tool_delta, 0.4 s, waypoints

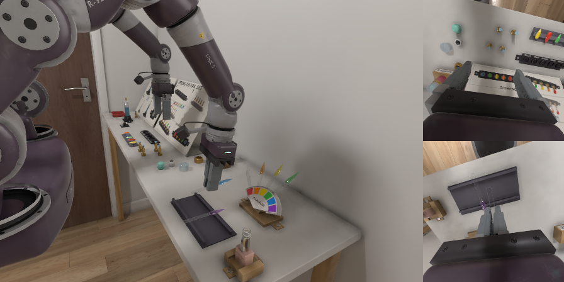R 9 299 524, -12 99 0, -43 -5 90, 9. L -187 214 910, 0 100 0, -50 0 87, 94. Base. Camera 1231, 1 33 94, 100 -4 0

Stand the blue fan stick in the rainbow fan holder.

R400422459486462524499 L499500500500500500500 B500500500
